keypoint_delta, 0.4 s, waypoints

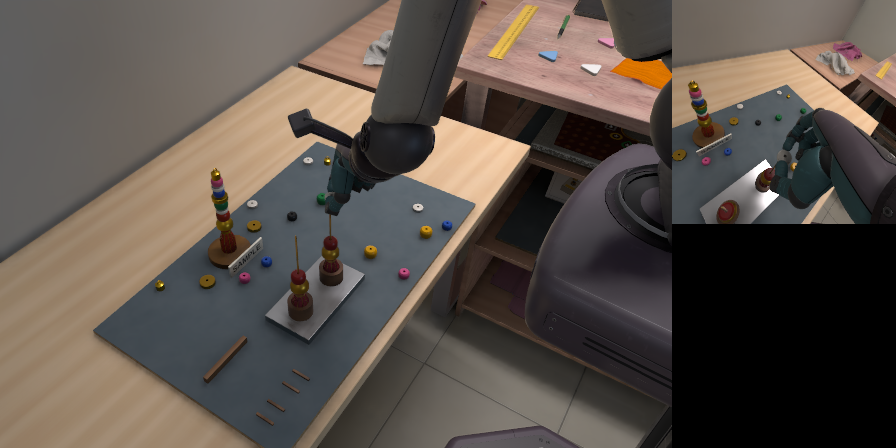R -11 563 651, -33 94 2, 7 0 100, 7, tips 18 31 107, 18 61 108, 6 44 66, -10 42 59, -21 41 53. Base. Camera 1512, 0 68 73, 100 1 0

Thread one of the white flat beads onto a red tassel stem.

R496530500501499505500499496t499501499i500496498m500500500r500500500l500500500 B500500500
